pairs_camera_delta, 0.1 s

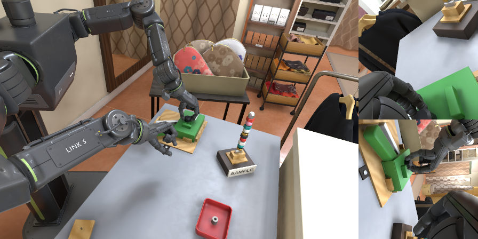R -23 82 640, 58 71 39, 37 -66 65, 13, tips 12 21 105, 13 58 106, 6 36 62, -8 34 55, -18 33 50. L 33 -8 860, -9 78 62, -100 -8 -5, 18, tips 15 -24 104, 20 -56 105, 5 -53 105, -8 -34 52, -18 -33 47. Base. Camera 585, 8 -78 -63

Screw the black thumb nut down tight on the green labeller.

R: position x=+0 y=+1 z=-1 rotation rx=+0.1 ry=+0.0 rz=+0.0 grip=-1 thumb thumb_x=+0 thumb_y=+0 thumb_z=+0 index index_x=+0 index_y=+0 index_z=+0 middle middle_x=+0 middle_y=+0 middle_z=+0 ring ring_x=+0 ring_y=+0 ring_z=+0 little little_x=+0 little_y=+0 little_z=+0 | L: position x=-1 y=+0 z=-1 rotation rx=-2.7 ry=+24.1 rz=+19.0 grip=-15 thumb thumb_x=-3 thumb_y=-13 thumb_z=-4 index index_x=-1 index_y=+8 index_z=-2 middle middle_x=+0 middle_y=+5 middle_z=-2 ring ring_x=+0 ring_y=+0 ring_z=-2 little little_x=+0 little_y=+0 little_z=-2 | base forward=+0 left=+0 turn_left=+0.0
